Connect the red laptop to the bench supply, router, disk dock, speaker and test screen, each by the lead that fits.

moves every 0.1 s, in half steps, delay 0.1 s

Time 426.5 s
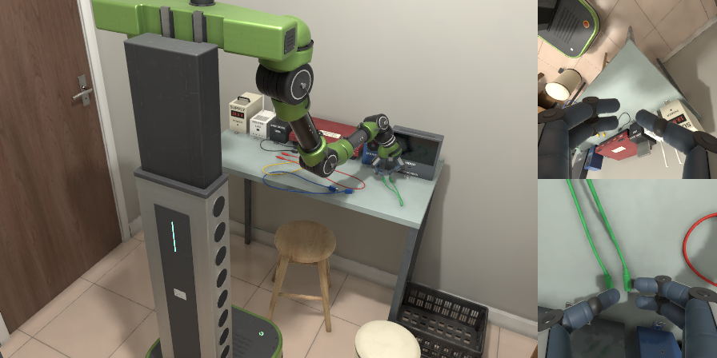C532 R620740652500600505400500509016t500483630i512516631m488516630e543688587 L424689696530595507478500598018t500518629i512483630m488483630e411700617

R501508498
R501520496
R499530496
R499532496
R499534497
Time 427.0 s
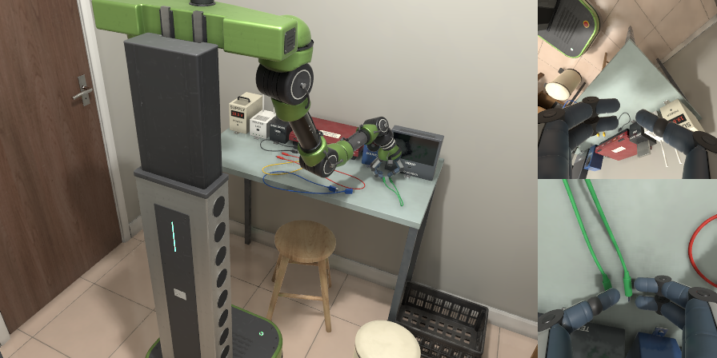C532 R620744652500600505400500509016t500483630i512516631m488516630e543688587 L424689696530595507478500598018t500518629i512483630m488483630e411700617

R499532497
R498526499
R498520499
hold
Rt500503501i500495500m500496501
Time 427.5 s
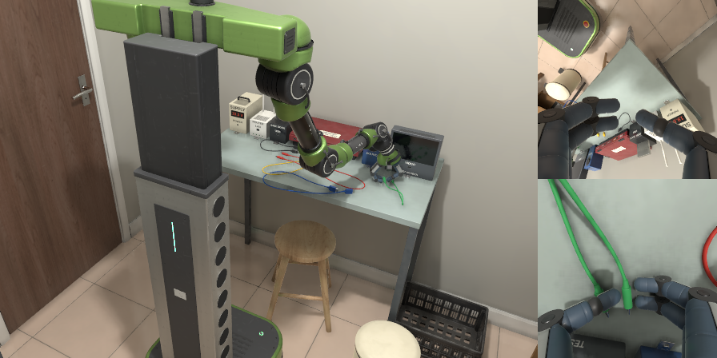C532 R620749652501600505400500509015t500484629i512516631m488516630e543688587 L424689695530595507478500598018t500518629i512483630m488483630e411700617

Rt500504501m500495500
Ri500495500m500495500
R497512497t500504501i500495500m500495500
Rt500499501i500495500m500499500
Rt500501499i500498499m500498498
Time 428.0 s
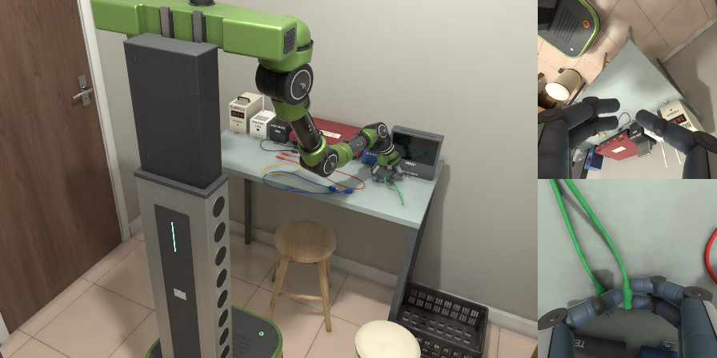C532 R621749652501600505400501509006t500488628i512511630m488511631e543688588 L424689696530595507478500598018t500518629i512483630m488483630e411700617

Rt500505497i500497498m500495497
Rt500509495i500495497m500494496
R497508497t500508496
R497500497t500507497
R497492497
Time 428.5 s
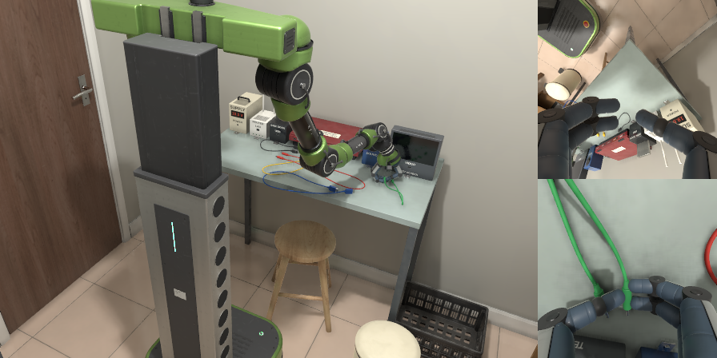C532 R620749652501600505400500508004t500489627i512510629m488510630e543688588 L424689696530595507478500598018t500518629i512483630m488483630e411700617

R497484497
R497476497
R499468497
R497466497
R499464497
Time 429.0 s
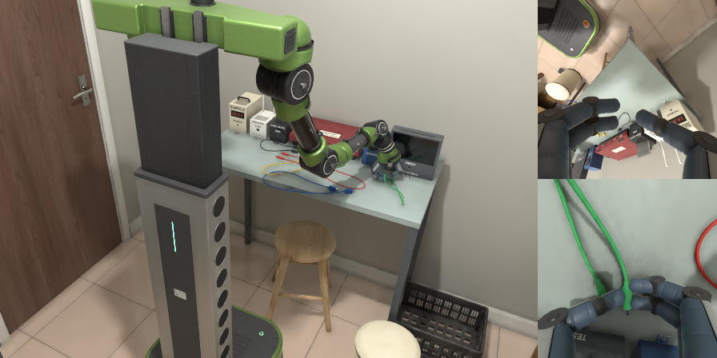C532 R620747652500600505400500508004t500489627i512510630m488510630e543688587 L424689696530595507478500598018t500518629i512483630m488483630e411700617

R498466499
R500476500
hold
R499494497
hold
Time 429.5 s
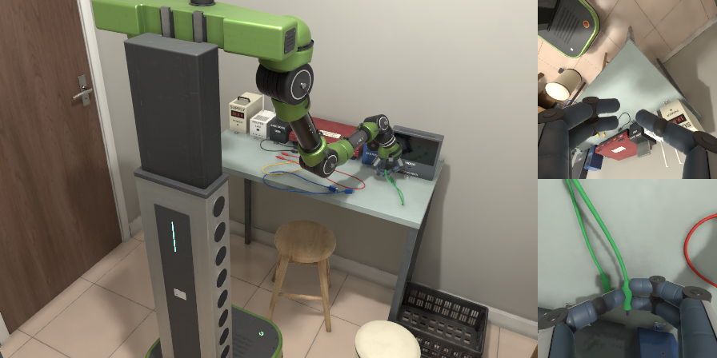C532 R620741652500600505400500508004t500489627i512510630m488510630e543688587 L424689696530595507478500598018t500518629i512483630m488483630e411700617

Rt500505497m500495498
Rt500505498
R491488503500502500500t500504499i500496498m500496499
R478470510500506500500m500496498
R453458522500510500500t500505498
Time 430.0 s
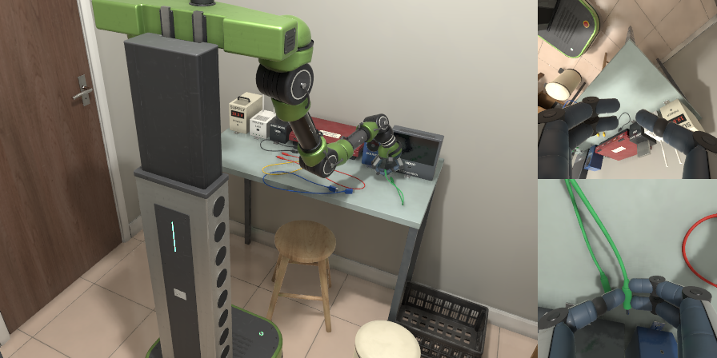C532 R619740652500600505400500509004t500489628i512510630m488510630e543688587 L424689696530595507478500598018t500518629i512483630m488483630e411700617

R426458534498514499500i500495498m500495498
R406470543498518499500
R393484549497518501500t500506496m500494497
R391494550497518501500t500507496i500494497
R388498552499518502500t500506496i500495497m500495497
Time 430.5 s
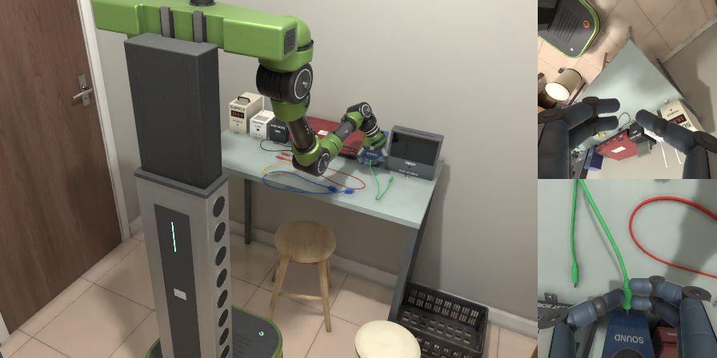C532 R602733660501600504402500520004t500489628i512510630m488510631e537689590 L424689696530595507478500598018t500518629i512483630m488483630e411700617

R390500552499518502500t500506497
R391504555499518502500
R413516560497518501500
R448536567497518501500
R484544568499514502500
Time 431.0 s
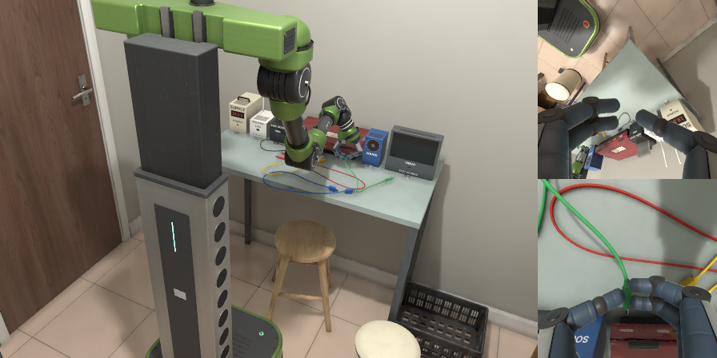C532 R582734671501600504405500532004t500489628i512510630m488510630e529688596 L424689696530595507478500598018t500518629i512483630m488483630e411700617

R508534559499510502500
R514518540t500507496i500494497m500494497
R510504520t500508495i500493496
R504500506m500493496
hold
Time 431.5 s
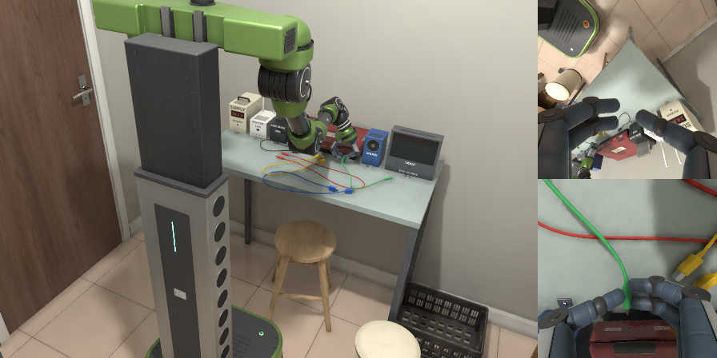C532 R581741682501600502408500539003t500489628i512510630m488510630e532680607 L424689696530595507478500598018t500518629i512483630m488483630e411700617

Ri500493497
hold
R501498498502500501500
R501498503503500499500
R500498506504500499500t500505498i500496498m500495498
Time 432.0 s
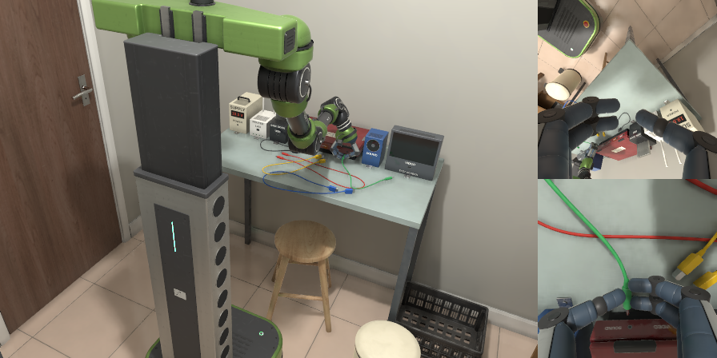C532 R582741683501600503408499539003t500489628i512510630m488510630e532680608 L424689696530595507478500598018t500518629i512483630m488483630e411700617

R501498509504500499500
R501496511504500499500
R506496515m500495497
R507498517503500499500
R508498515
